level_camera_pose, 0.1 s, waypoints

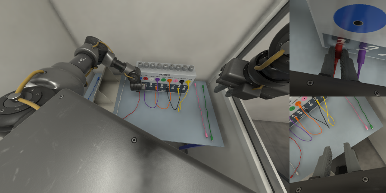R 255 256 179, 16 94 30, 88 0 -47, 25. L -43 675 517, 6 82 57, 99 0 -10, 13. Base. Head 28 58. Camera 1608, 0 85 53, 100 0 0
R564564295516594530588500453025 L489669379506582557599500490013 B500500500 E500500

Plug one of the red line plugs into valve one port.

R564564295516594531588500453025 L489669379506582557599500490025 E500499
